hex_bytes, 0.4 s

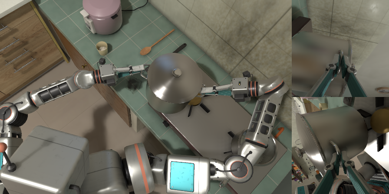R 302 889 347, -83 53 14, 51 84 -19, 7. L 11 885 452, 97 1 22, 1 -100 1, 8. Camera 1195, 4 94 34, 100 -4 0

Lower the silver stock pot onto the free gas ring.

81A86A81C800800800FFF8457967D2800800800FFF
